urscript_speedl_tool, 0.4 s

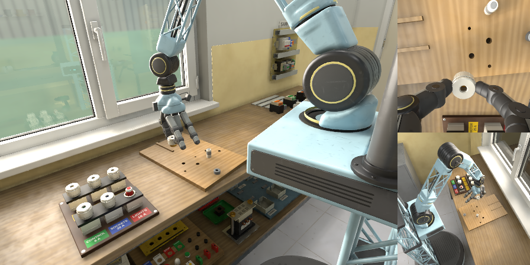R -125 400 856, 0 100 -1, 60 -1 -80, 32, tips 0 -29 177, 30 125 157, 0 27 179, -30 124 157. Camera 544, -2 41 91, 100 5 0

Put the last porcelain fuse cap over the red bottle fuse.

speedl(in_tool([-0.221, 0.098, 0.002, 0.00, 0.01, -0.86]), a=5)
rq_move(226)
set_thumb([0.000, 0.000, 0.000])
set_index([0.000, 0.000, 0.000])
set_middle([0.000, 0.000, 0.000])
set_ring([0.000, 0.000, 0.000])
